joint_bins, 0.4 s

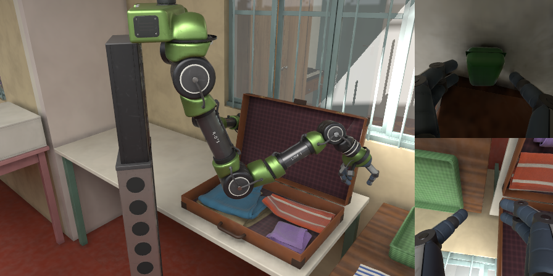R joints 0 14 106 -15 -70 -135, 657 -216 1072, 34 21 -92, -76 63 -14, 49, tips 0 -33 146, 12 32 146, -12 32 147. L joints 47 21 55 51 -87 113, 455 443 834, -13 -49 -86, 93 -37 7, 77, tips 0 48 145, 12 -47 147, -12 -46 147. Torso joints 739. Base. Camera -19 -1190 1699, 13 91 -39, 99 -15 -2

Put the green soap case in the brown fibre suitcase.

128 128 128 128 128 128 100 128 128 128 128 128 128 128 128 128 128 129 124 128 131 125 156 128 128 128 128 128 128 128 128 128 128 128 128 128
